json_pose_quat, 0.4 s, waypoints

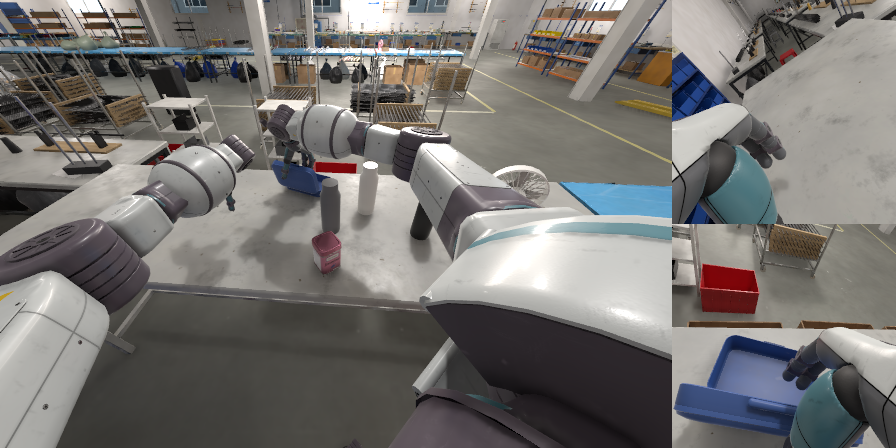R 851 -475 1068, 14 20 -97, 21 -96 -17, 104, tips 22 -4 154, 30 120 155, 6 120 155. L 865 -133 1052, 8 12 -99, -64 -75 -14, 96, tips 22 0 153, 30 -116 155, 6 -116 154. Head -40 43. Camera 92 -54 1553, 56 -47 -68, -65 -76 0
{"right": {"position": [0.851, -0.475, 1.068], "rotation": [0.095, -0.987, -0.097, -0.081], "gripper": 0.104, "thumb": [0.022, -0.004, 0.154], "index": [0.030, 0.120, 0.155], "middle": [0.006, 0.120, 0.155]}, "left": {"position": [0.865, -0.133, 1.052], "rotation": [0.071, -0.936, 0.345, -0.018], "gripper": 0.096, "thumb": [0.022, 0.000, 0.153], "index": [0.030, -0.116, 0.155], "middle": [0.006, -0.116, 0.154]}, "head": [-0.705, 0.749]}

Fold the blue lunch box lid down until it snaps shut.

{"right": {"position": [0.867, -0.515, 1.056], "rotation": [0.095, -0.988, -0.092, -0.082], "thumb": [0.022, -0.005, 0.154]}, "left": {"position": [0.865, -0.132, 1.054]}}
